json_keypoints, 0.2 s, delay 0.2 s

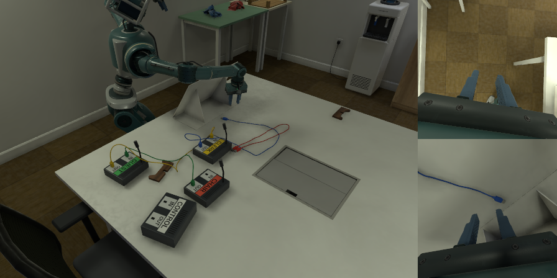R 501 -386 134, 0 18 -98, -100 3 1, 35. L 328 533 433, 39 14 -91, 34 -94 0, 35. Base. Camera -111 -1755 983, 26 76 -60, 95 -32 0
{"right": {"points": [501.5, -407.9, 252.1, 528.4, -387.2, 133.7, 473.6, -385.4, 134.3]}, "left": {"points": [280.6, 516.6, 541.7, 336.7, 507.0, 432.6, 318.4, 558.7, 432.4]}, "base": [0.0, 0.0, 0.000]}

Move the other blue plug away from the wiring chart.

{"right": {"points": [512.5, -412.7, 234.7, 517.9, -365.0, 121.3, 469.1, -390.2, 121.7]}, "left": {"points": [280.6, 516.7, 541.8, 336.8, 507.0, 432.7, 318.4, 558.7, 432.5]}, "base": [-0.1, 0.0, 0.000]}
